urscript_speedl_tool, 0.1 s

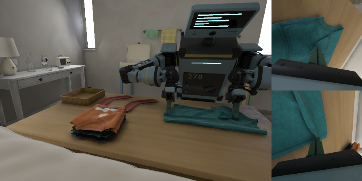R 169 328 747, -19 81 -55, -27 -58 -77, 2. L 491 325 694, -17 86 -47, -27 -50 -82, 4. Base. Camera 354, 0 27 96, 100 0 0

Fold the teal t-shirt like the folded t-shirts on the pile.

speedl(in_tool([0.001, -0.003, -0.014, 0.05, -0.01, -0.01]), a=5) # right
rq_move(247) # right
speedl(in_tool([0.001, -0.007, -0.010, 0.06, 0.02, 0.01]), a=5) # left
rq_move(244) # left
set_base([0.000, 0.000, 0.00])
